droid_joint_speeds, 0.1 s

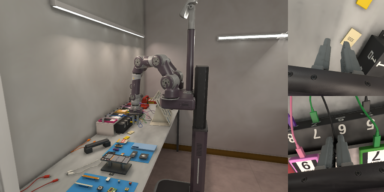R joints 10 42 36 74 0 28 -9, 478 -266 922, 0 0 -100, 2 100 0, 10. L joints -21 30 50 93 0 7 -63, 350 74 895, 0 0 -100, 99 11 0, 24. Torso joints 827. Base. Camera -111 1429 1408, 27 -94 -20, -96 -27 -1

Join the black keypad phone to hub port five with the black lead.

[0.00, 0.02, -0.02, -0.03, -0.01, 0.05, 0.01, 0.74, -0.01, -0.01, 0.00, 0.01, -0.01, -0.01, 0.01, 0.74, 0.000, 0.000, 0.000, 0.00]
